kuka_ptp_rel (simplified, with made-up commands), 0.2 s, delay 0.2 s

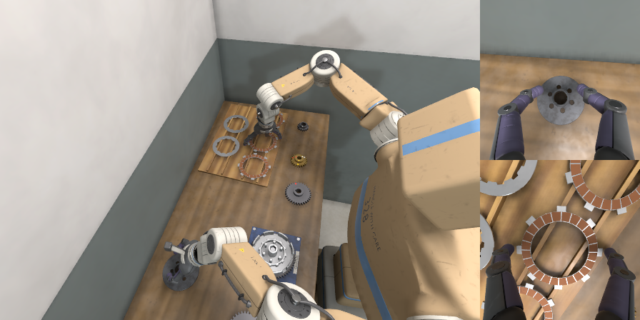R joints 114 50 -131 90 -71 1 -73, 425 -486 24, 8 -22 -97, -94 -35 0, 126, tips 0 -82 142, 0 81 143. L joints 106 -3 -124 61 -50 -9 -111, 640 103 86, 64 1 -77, 2 -100 0, 54, tips 0 36 146, 0 -35 147. Torso joints 441. Base. Camera 360 302 896, 14 -60 -79, -99 -16 -5

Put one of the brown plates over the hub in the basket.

L: GRIP(54.1)
